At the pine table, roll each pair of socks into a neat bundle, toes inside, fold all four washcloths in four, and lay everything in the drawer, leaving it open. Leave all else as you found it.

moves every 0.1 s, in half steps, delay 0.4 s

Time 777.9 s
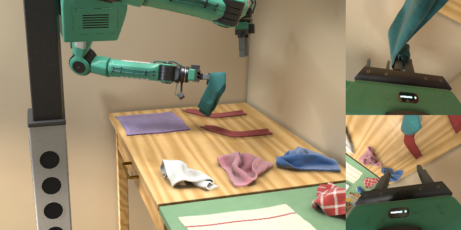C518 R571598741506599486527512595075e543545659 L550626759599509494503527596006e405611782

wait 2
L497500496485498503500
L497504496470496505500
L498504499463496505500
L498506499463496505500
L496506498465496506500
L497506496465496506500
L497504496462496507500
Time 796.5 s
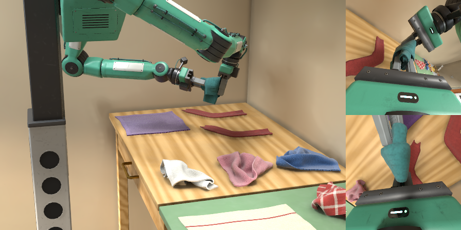C518 R550638746478597507530500595007e532572654 L541632747593522470492434425013e397612777

L498498499500500500497
hold
L499498497
L500498496
L502498496
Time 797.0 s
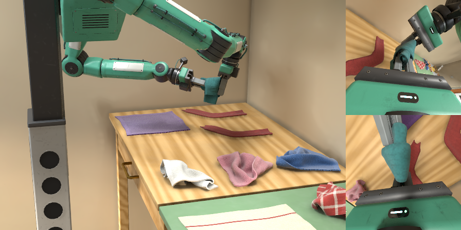C518 R550638746478597507530500595007e532572654 L541632747593522470492434425006e397612777

L505500496
L507500495
L508500493
L510500494
L513502493
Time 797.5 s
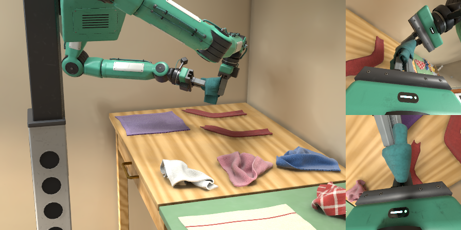C518 R550638746478597507530500595007e532572654 L541632747593522470492434425006e398612776

L515502492
L516502491
L515502492
hold
L502498496
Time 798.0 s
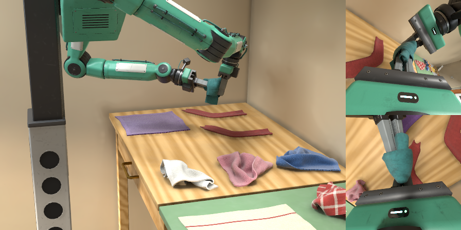C518 R550638746478597507530500595007e532572654 L544633746593522470492434426006e401613775

hold
hold
R496498500500500500521
hold
R496496498
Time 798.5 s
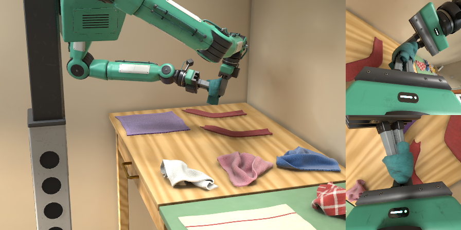C518 R550638746479597507530500595007e532572654 L547634745593522470492434426006e403614774

hold
R499498497500500500521 L498498499
hold
hold
hold
R497496496502500501521
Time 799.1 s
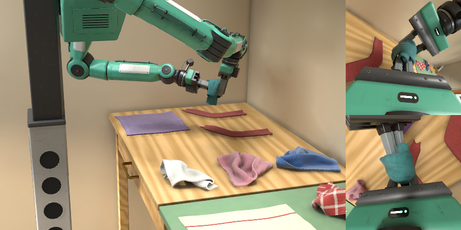C518 R550638746479597507530500595038e532572654 L547634745593522470492434426006e404614774

hold
R499498497
L496498498
L496498498504500497500
L497498496514504494500
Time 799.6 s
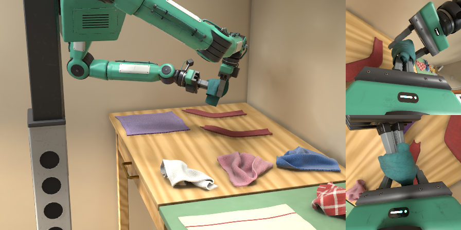C518 R550638746478597507530500595070e532572654 L547634745593522470492434426006e404614774

R497498496500500500503 L499498497524506493500
R496498498 L499498497527506492500
L499498497527506492500
R495496497 L499496497528506490500
R495496497 L497498496528506490500
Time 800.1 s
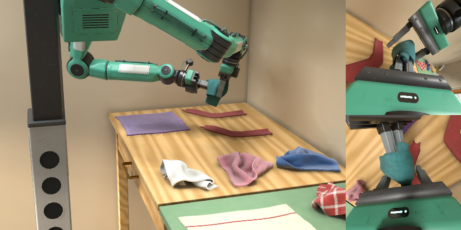C518 R550638746478597507530500595070e532572654 L547634745593522470490437423006e404614776

R494498499 L497498496527506492500
R494498499501500498503 L499498497527506492500
R494496499 L499498497528506490500
L496498498525506491500
R496498498 L496498498514504496500
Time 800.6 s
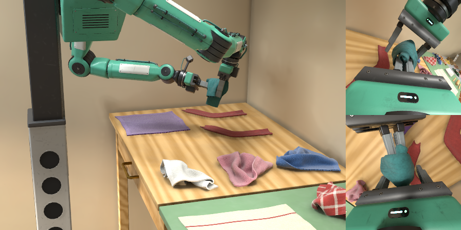C518 R549638746478597507530500595073e532572654 L547634745593522470480463409006e404612780

L499498497
hold
hold
hold
hold
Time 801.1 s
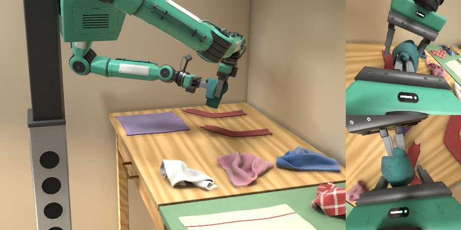C518 R548638747479597507530499595076e532572654 L547634745593522470474481405006e405611782

R499498497
hold
hold
hold
hold
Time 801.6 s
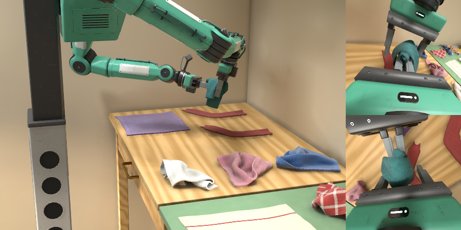C518 R548638747479597507530499595076e532572654 L547634745593522470474481405006e405611782

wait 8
R499500497500500500488
R500502496500500500476
R500502496
R499502497
R499500497
hold
R499498497500500500490
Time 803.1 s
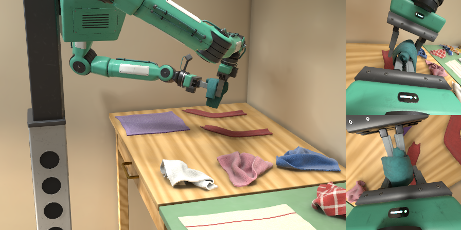C518 R549638746479597507530500595052e532573654 L547634745593522470474481405006e405611782

R499498497500500500490
R498498499500500500497
hold
hold
R497498496500500500494
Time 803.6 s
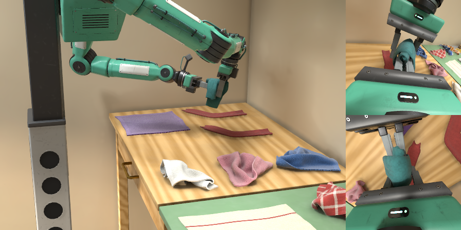C518 R549639746478597507530500595042e532573654 L547634745593522470474481405006e405611782

hold
hold
R498498499500500500494
hold
hold
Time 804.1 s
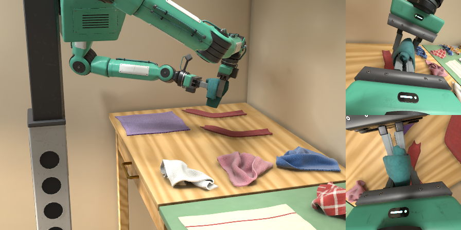C518 R549639746478597507530500595033e532573654 L547634745593522470474481405006e405611782

R496498498500500500494
hold
R496496500500500500494
hold
R496498500503500499497
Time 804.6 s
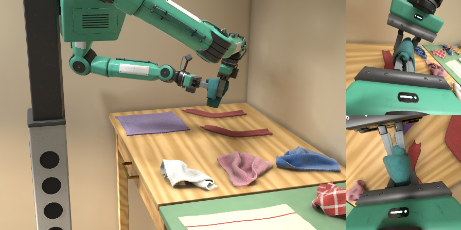C518 R549639746478597507530500595022e532573654 L547634745593522470474481405006e405611782

hold
R496498498500500500500
hold
R496496500500500500496
hold
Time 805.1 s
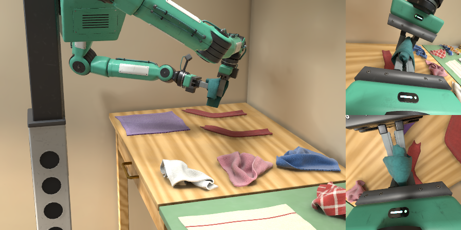C518 R549639746479597507530499595015e532573654 L546634745593522470474481405006e405611782

hold
hold
R496498500500500500496
hold
R497496501502500501497
hold
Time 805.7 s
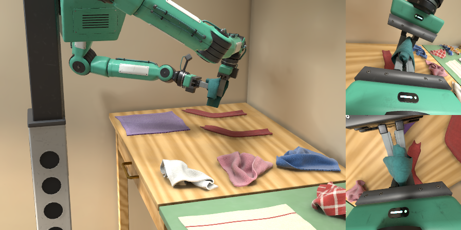C518 R549639746479597507530500595013e532573654 L547634745593522470474481405006e405611782

R496498500
hold
hold
hold
R496496500500500500497 L500498496500500500503
R497496501500500500497
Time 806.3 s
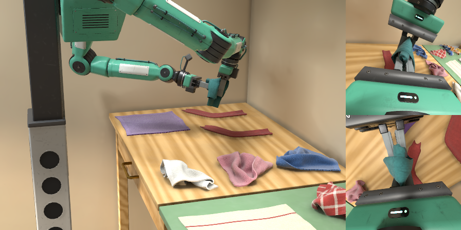C518 R549639746478597507530500595010e532573654 L547634746593522471474481405006e405611782

R497496501500500500496 L498498495501502498505
hold
R496498498500500500504 L499498497
hold
L496498498
hold
L496496498
